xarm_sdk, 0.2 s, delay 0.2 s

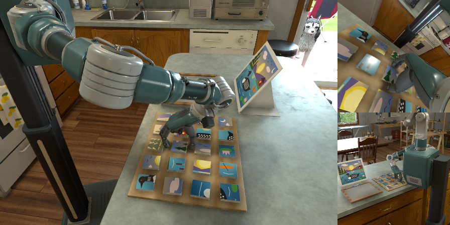R 415 -308 954, -1 0 -100, -92 39 1, 61, tips 15 9 124, 24 85 125, 6 85 125, -10 40 66, -21 39 60. Base. Camera 286 -835 1472, 15 80 -58, 98 -20 -2
arm.set_servo_cartesian([414.7, -307.5, 953.5, 179.5, -0.4, -113.1])
arm.set_gripper_position(538)
arm.move_thumb(15.1, 9.2, 124.3)
arm.move_index(23.6, 84.7, 125.4)
arm.move_middle(6.1, 85.2, 125.3)
arm.move_ring(-9.9, 40.1, 66.2)
arm.move_little(-21.4, 39.0, 59.6)
base.move(0.0, 0.0, 0.0)

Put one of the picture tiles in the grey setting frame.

arm.set_servo_cartesian([415.1, -307.4, 953.2, 179.5, -0.5, -113.1])
arm.set_gripper_position(364)
arm.move_thumb(15.3, 21.4, 124.3)
arm.move_index(23.6, 73.7, 125.4)
arm.move_middle(6.1, 74.2, 125.3)
arm.move_ring(-9.9, 40.5, 66.3)
arm.move_little(-21.1, 39.0, 59.9)
base.move(0.0, 0.1, 0.0)
